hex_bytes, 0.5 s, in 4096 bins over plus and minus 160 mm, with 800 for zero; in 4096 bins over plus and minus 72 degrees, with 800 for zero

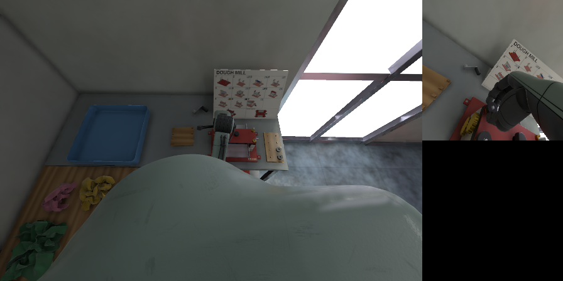R 40 754 460, 0 100 0, 10 0 100, 17, tips 14 37 148, 32 72 149, 8 75 150, -13 51 67. Base. Camera 1699, 0 89 45, 100 0 0

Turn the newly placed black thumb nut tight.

7FF8008007FC80BB17FF981D7EC80880080080080080D80C8008008007FE8007FF
